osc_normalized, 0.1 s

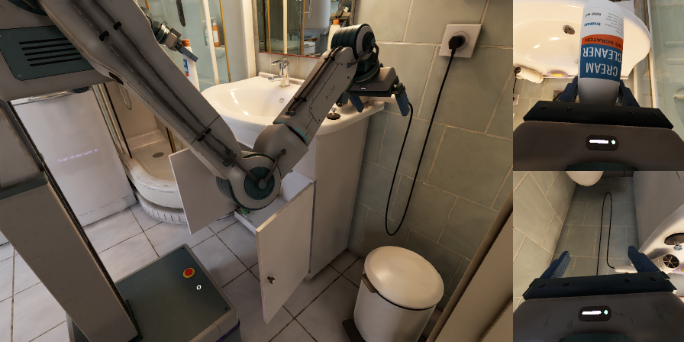R 676 -399 946, 60 -12 -79, 0 99 -15, 110. L 521 344 1038, 72 -14 -68, 19 98 1, 66. Camera 22 -721 1189, 50 68 -53, 78 -62 -7

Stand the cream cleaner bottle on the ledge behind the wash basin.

[0.000, 0.000, 0.000, 0.000, 0.000, 0.000, -1.00, 0.137, 0.039, 0.021, 0.000, -0.010, 0.015, -0.07]
